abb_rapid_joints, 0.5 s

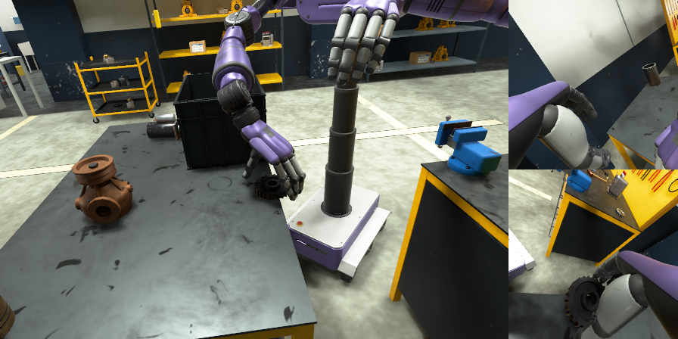R joints 71 -4 -97 36 112 -60 -76, 806 71 955, 5 -14 -99, -27 95 -15, 168, tips 26 -17 217, 37 180 219, 7 181 219, -22 182 213, -49 179 181. L joints 62 49 -62 131 22 -92 83, 762 289 1348, 38 -6 -92, -90 -27 -35, 90, tips 27 -24 218, 37 -140 219, 7 -140 220, -22 -141 213, -48 -145 192. Torso joints 765. Camera 1525 625 1539, -65 -57 -50, -63 77 -7
T_ROB_R: MoveAbsJ [71.1,-3.5,-97.2,35.9,111.9,-60.0,-76.4], vmax, fine, tool0;
T_ROB_R: g_MoveTo 168.0;
T_ROB_R: Set_thumb [26.1,-16.5,216.8];
T_ROB_R: Set_index [36.5,180.3,219.0];
T_ROB_R: Set_middle [6.8,181.0,219.2];
T_ROB_R: Set_ring [-22.0,182.1,212.8];
T_ROB_R: Set_little [-48.8,178.6,181.3];
T_ROB_L: MoveAbsJ [61.9,49.5,-61.8,130.6,21.5,-92.1,83.3], vmax, fine, tool0;
T_ROB_L: g_MoveTo 89.6;
T_ROB_L: Set_thumb [26.6,-24.1,218.0];
T_ROB_L: Set_index [36.6,-139.6,219.3];
T_ROB_L: Set_middle [6.9,-140.2,219.6];
T_ROB_L: Set_ring [-22.1,-141.0,213.1];
T_ROB_L: Set_little [-47.9,-144.6,191.5];
Set_torso [764.9];

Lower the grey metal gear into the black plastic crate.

T_ROB_R: MoveAbsJ [71.1,-3.7,-97.2,36.0,111.9,-60.1,-76.5], vmax, fine, tool0;
T_ROB_R: g_MoveTo 149.2;
T_ROB_R: Set_thumb [26.4,-5.0,217.9];
T_ROB_R: Set_index [36.4,171.1,219.6];
T_ROB_R: Set_middle [6.9,169.7,219.2];
T_ROB_R: Set_ring [-21.9,170.6,212.8];
T_ROB_R: Set_little [-48.5,171.3,185.0];
T_ROB_L: g_MoveTo 89.4;
T_ROB_L: Set_thumb [26.6,-24.0,218.0];
T_ROB_L: Set_index [36.6,-139.7,219.3];
T_ROB_L: Set_middle [6.9,-140.1,219.6];
T_ROB_L: Set_ring [-22.1,-141.0,213.2];
T_ROB_L: Set_little [-47.9,-143.7,191.3];
